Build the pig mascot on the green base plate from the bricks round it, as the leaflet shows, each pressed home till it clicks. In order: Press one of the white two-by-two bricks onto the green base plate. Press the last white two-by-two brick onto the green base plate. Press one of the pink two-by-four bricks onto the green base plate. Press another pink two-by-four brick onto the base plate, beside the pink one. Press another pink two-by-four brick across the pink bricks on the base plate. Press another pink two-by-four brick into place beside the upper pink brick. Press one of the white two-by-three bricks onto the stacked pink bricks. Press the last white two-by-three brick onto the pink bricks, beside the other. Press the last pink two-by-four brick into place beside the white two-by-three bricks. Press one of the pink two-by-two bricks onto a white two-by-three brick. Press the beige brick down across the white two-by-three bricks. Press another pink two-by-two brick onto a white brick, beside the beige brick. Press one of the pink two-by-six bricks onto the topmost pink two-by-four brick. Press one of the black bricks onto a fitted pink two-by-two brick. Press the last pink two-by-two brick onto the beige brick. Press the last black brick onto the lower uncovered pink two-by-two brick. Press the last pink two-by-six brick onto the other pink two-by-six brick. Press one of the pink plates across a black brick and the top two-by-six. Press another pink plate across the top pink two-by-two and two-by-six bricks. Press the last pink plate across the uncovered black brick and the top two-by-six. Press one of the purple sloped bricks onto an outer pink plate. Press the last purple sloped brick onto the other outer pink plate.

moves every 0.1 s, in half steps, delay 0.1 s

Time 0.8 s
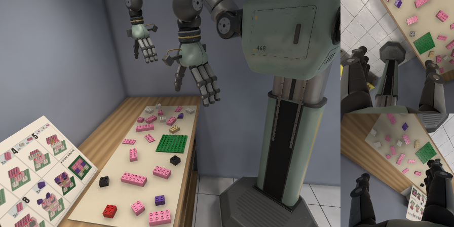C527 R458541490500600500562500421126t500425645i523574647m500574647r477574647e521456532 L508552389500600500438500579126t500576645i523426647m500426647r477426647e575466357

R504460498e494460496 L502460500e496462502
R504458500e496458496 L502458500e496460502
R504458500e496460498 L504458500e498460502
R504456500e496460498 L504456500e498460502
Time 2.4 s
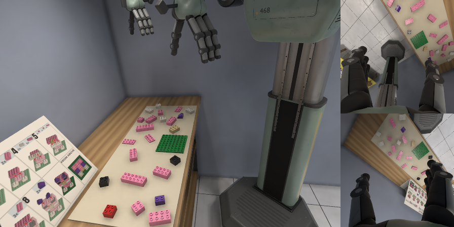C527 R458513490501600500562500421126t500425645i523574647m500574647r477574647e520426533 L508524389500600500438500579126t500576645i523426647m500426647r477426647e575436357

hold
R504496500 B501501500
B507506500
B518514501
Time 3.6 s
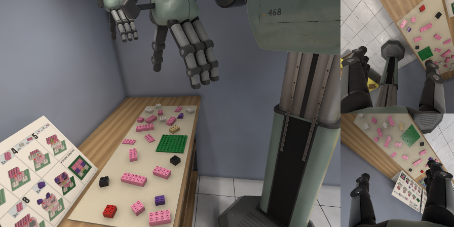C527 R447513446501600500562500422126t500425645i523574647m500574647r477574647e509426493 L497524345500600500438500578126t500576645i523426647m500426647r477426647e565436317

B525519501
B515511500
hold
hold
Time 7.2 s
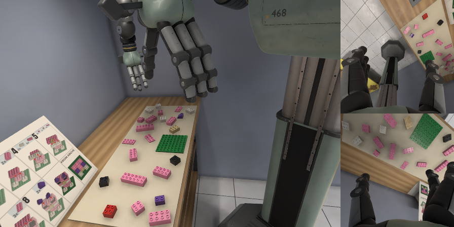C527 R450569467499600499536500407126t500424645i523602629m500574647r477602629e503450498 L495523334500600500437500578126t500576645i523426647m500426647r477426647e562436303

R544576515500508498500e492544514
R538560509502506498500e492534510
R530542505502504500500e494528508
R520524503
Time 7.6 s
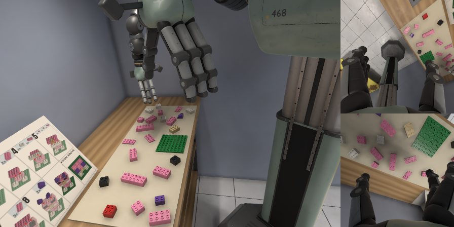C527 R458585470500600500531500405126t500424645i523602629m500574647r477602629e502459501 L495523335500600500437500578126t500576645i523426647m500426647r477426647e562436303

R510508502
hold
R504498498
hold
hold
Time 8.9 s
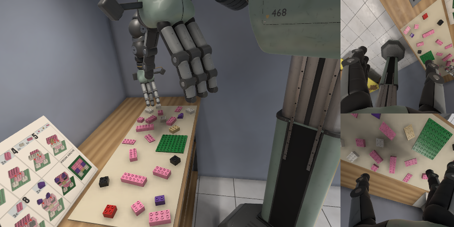C527 R460587470500600500530500405126t500424645i523602629m500574647r477602629e502461502 L495523334500600500437500578126t500576645i523426647m500426647r477426647e562436303

R515516526500508500500t500506500m500494500 L510500496e506492504
R521528541500512500500t500509500m500491500 L518498491e512486502
R528540553500516502500t500511500m500490500 L524496489e516488493
R532554561500520502500t500510500m500490500 L530498485e517492483
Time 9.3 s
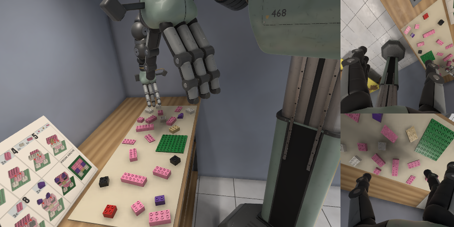C527 R462591475501600500525500403120t500430645i523602629m500568647r477602629e503460502 L496523333500600500438500578126t500576645i523426647m500426647r477426647e564434302

R532564563500520500500t500508500m500490500 L533498481
R528570557500516500500t500506499m500489499 L537498479
R524574549500514500500t500506499m500489499 L539500477
R517566533500510502500t500506500m500489500 L541498477
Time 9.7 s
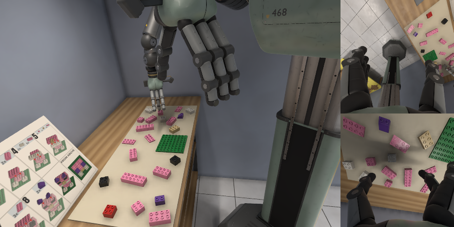C527 R469605489501600500511500401098t500440646i523602629m500555647r477602629e501465503 L503523330500600500437500578126t500576645i523426647m500426647r477426647e569432297

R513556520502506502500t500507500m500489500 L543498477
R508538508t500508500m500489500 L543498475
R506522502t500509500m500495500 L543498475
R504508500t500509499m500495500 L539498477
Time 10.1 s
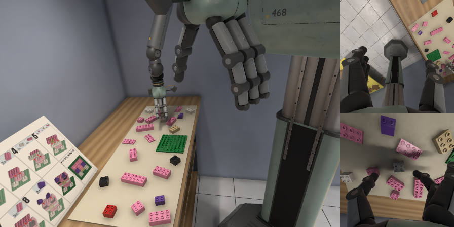C527 R471618494500600500506500400078t500447645i523602629m500542646r477602629e498475503 L511523325500600500437500578126t500576645i523426647m500426647r477426647e577432290

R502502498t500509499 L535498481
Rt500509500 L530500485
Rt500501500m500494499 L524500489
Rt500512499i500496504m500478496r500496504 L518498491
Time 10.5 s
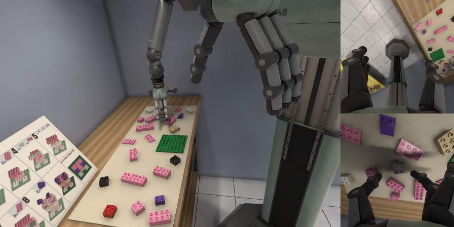C527 R471619494500600500506500400064t500456645i523602629m500538646r477602629e497476502 L518523320500600500437500578126t500576645i523426647m500426647r477426647e583432285

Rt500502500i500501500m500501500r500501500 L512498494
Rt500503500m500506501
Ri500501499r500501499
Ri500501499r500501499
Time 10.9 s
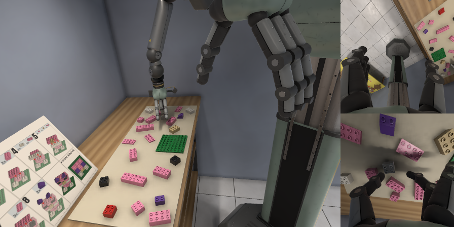C527 R471619494500600500506500400053t500461645i523602630m500532646r477602630e497476502 L521523319500600500437500578126t500576645i523426647m500426647r477426647e585432284

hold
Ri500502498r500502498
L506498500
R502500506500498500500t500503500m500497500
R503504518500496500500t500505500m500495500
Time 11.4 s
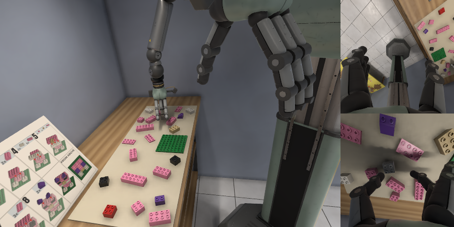C527 R471619494500600500506500400058t500461645i523601631m500537646r477601631e497476502 L521523319500600500437500578126t500576645i523426647m500426647r477426647e585432284

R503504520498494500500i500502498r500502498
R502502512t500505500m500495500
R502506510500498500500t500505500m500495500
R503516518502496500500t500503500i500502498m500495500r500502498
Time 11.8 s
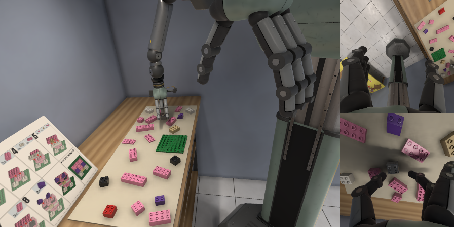C527 R471621497500600499509499400048t500466645i523601631m500532647r477601631e497476502 L521523319500600500437500578126t500576645i523426647m500426647r477426647e585432284

R503526518500494500500t500513497i500499500m500480495r500499500
R502532508t500502500i500502498m500499500r500502498
R500528502i500504496r500504496
R502518500i500504496r500504496
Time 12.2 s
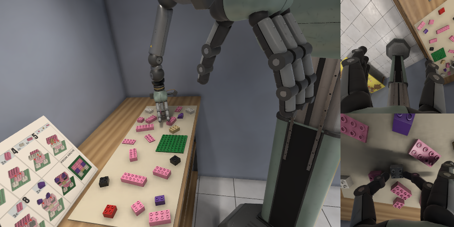C527 R471627500501600499512499401031t500473644i523598633m500522645r477598633e496481502 L521523319500600500437500578126t500576645i523426647m500426647r477426647e585432284

R504510500i500504496r500504496
hold
hold
Ri500504496r500504496
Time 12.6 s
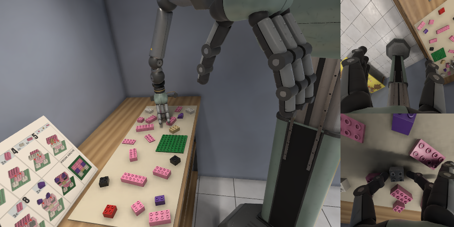C527 R471629500500600500512500401040t500470645i523598633m500528646r477598633e495484501 L521523319500600500437500578126t500576645i523426647m500426647r477426647e585432284

hold
Rt500503500m500497500
Rt500507500m500493500
Rt500510500m500490500
Rt500505500m500495500
Rt500503499i500504497m500494498r500504497
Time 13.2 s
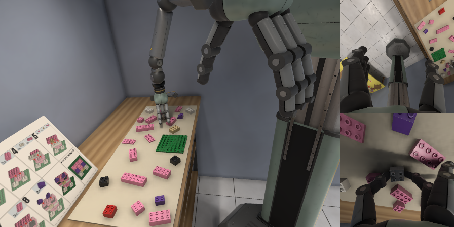C527 R471629500500600500512500401029t500476645i523598633m500522647r477598633e495484501 L521523319500600500437500578126t500576645i523426647m500426647r477426647e585432284

R502498500t500506498i500501499m500490496r500501499
Rt500508497i500497503m500487495r500497503
Ri500493505m500489496r500493505
Rt500509498i500494505m500488497r500494505
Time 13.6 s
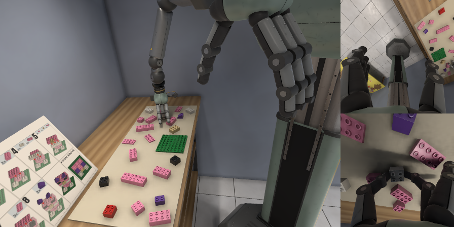C527 R471629500500600500512500401027t500476645i523597634m500521646r477597634e495484501 L521523319500600500437500578126t500576645i523426647m500426647r477426647e585432284

Ri500493505r500493505
Ri500493504r500493504
Ri500494504r500495503
Ri500493504m500487496r500495503
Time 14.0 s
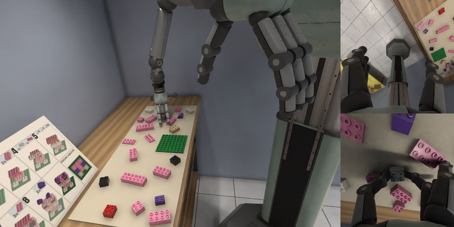C527 R471629500500600499512499401027t500477645i523592638m500521646r477588640e495484501 L521523319500600500437500578126t500576645i523426647m500426647r477426647e585432284

Ri500493504r500493504
hold
hold
Ri500493504r500497501
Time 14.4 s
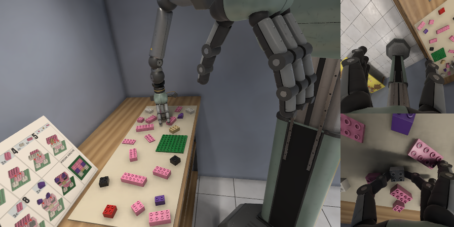C527 R471629500501600499512499401027t500477645i523590639m500521646r477582644e495484501 L521523319500600500437500578126t500576645i523426647m500426647r477426647e585432284

hold
R502492500
R504478500r500498501
R508466488502494502500i500493504
R513458472500482502500i500494503
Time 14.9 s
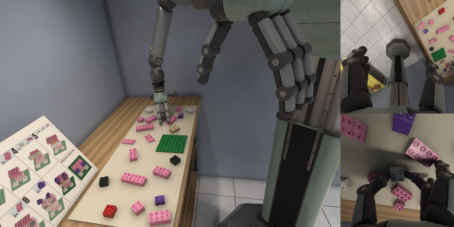C527 R471627500501600499512499401027t500477645i523584642m500521646r477579644e496482502 L521523319500600500437500578126t500576645i523426647m500426647r477426647e585432284

R519458455500474500500
R522464447500468500500 L504500498
R524474443500464500500
R526482441500464500500
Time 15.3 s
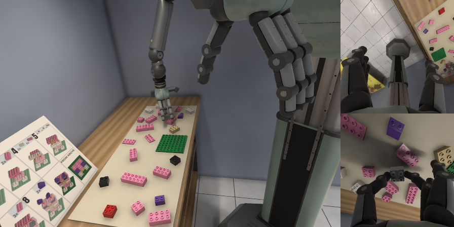C527 R474619491500600500529500404027t500477645i523579645m500521646r477578645e497474502 L521523319500600500437500578126t500576645i523426647m500426647r477426647e585432284

R524486441500464500500
R524488443500464498500
R526490443500464498500
R526492443500466500500
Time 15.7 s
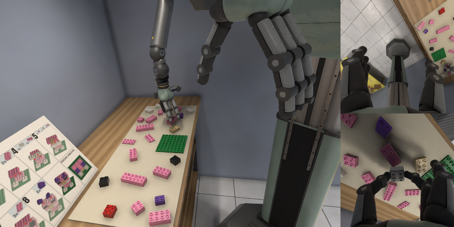C527 R479615479500600500555500416027t500477645i523579645m500521646r477578645e497473502 L521523319500600500437500578126t500576645i523426647m500426647r477426647e585432284

R526494443500466500500
R524496441500464500500
R524500441500464500500
R526502441500464500500
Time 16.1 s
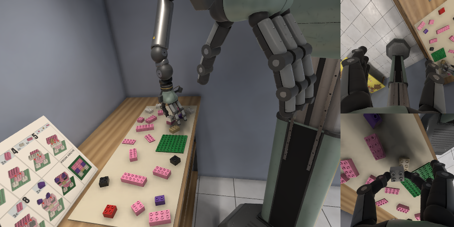C527 R484614466500600500575500434027t500477645i523579645m500521646r477578645e496476501 L521523319500600500437500578126t500576645i523426647m500426647r477426647e585432284

R526502441498464500500
R524504443500466500500
R524508443500466500500
R524514445500466500500
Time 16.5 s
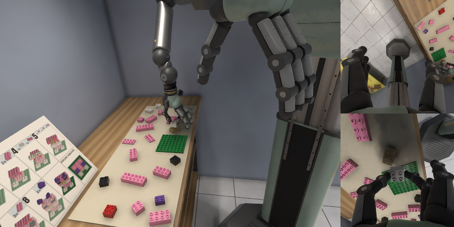C527 R489615453500600500590500457027t500477645i523579645m500521646r477578645e494483500 L521523319500600500437500578126t500576645i523426647m500426647r477426647e585432284

R520520451500470500500
R515526468500480500500
R509526482500490500500
R506522494
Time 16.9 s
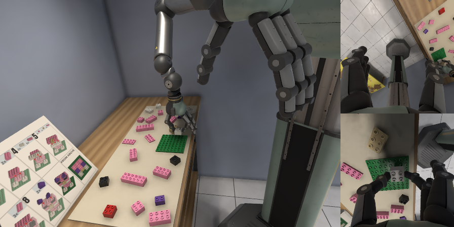C527 R492620443500600500597500477027t500477645i523579645m500521646r477578645e491495498 L521523319500600500437500578126t500576645i523426647m500426647r477426647e585432284

R504514500
hold
hold
hold
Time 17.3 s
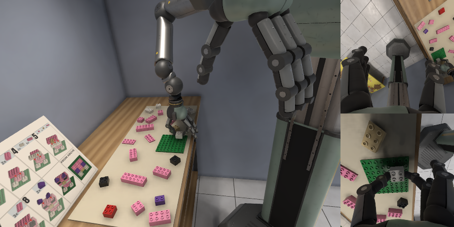C527 R493623442500600500598500479027t500477645i523579645m500521646r477578645e491498497 L521523319500600500437500578126t500576645i523426647m500426647r477426647e585432284

Rt500511496i500501500m500483494r500502499
Rt500521491i500503498m500469485r500504498
Rt500531484m500455473
Rt500531484i500500499m500455472r500501500
Ri500498501m500455472r500498501
hold
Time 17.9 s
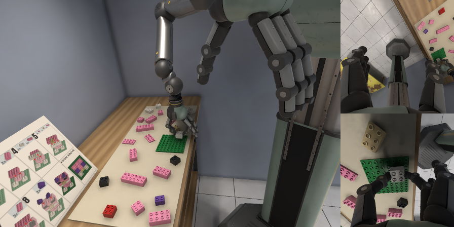C527 R493623442500600500598500479024t500479644i523580643m500521646r477581644e491498497 L521523319500600500437500578126t500576645i523426647m500426647r477426647e585432284

hold
R502504500500498500500
R504510502
R504512504498500498500
R502510504
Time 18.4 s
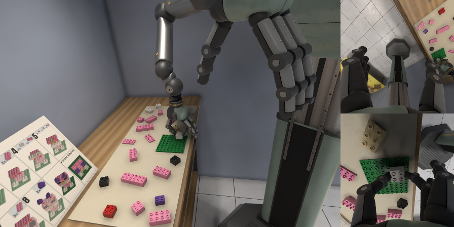C527 R493625442500600500598500480024t500479644i523579645m500521646r477579645e491499497 L521523319500600500437500578126t500576645i523426647m500426647r477426647e585432284

R502508500
R504506500
R502508500
R502512500
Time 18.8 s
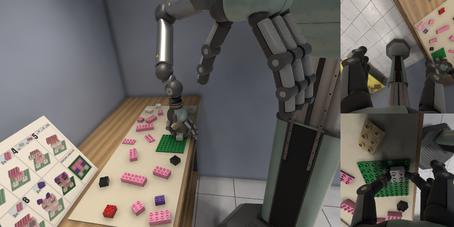C527 R493627443501600499598499479024t500479644i523579645m500521646r477579645e491500497 L521523319500600500437500578126t500576645i523426647m500426647r477426647e585432284

R502516500
R504518500
R504516500
hold
